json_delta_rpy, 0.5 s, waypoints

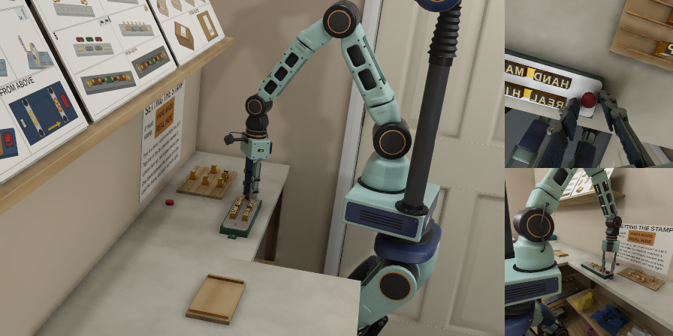R 420 52 870, -1 0 -100, 70 -71 0, 37. Base. Camera -293 1864 1665, 34 -87 -35, -91 -40 10

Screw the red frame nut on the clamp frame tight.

{"arm": {"position": {"x": 2.0, "y": -0.9, "z": -0.3}, "rotation": {"roll": 0.5, "pitch": -0.1, "yaw": 64.0}}, "base": {"forward": -0.1, "left": -0.2, "turn_left": 0.0}}
